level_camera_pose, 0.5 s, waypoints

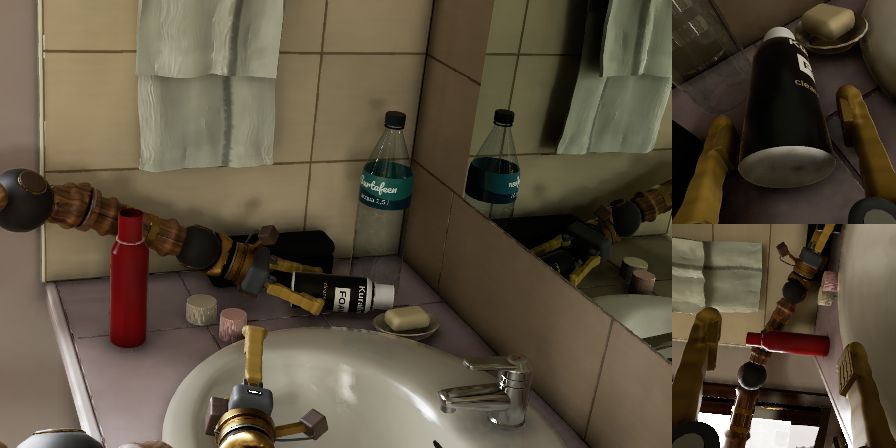R -48 675 1091, -10 -5 99, -18 98 3, 98. L 40 756 1498, 95 31 7, 5 9 -100, 84. Camera 790, 4 39 92, 99 -10 0
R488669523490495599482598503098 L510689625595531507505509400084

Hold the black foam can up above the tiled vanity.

L510690625595531508505509401051
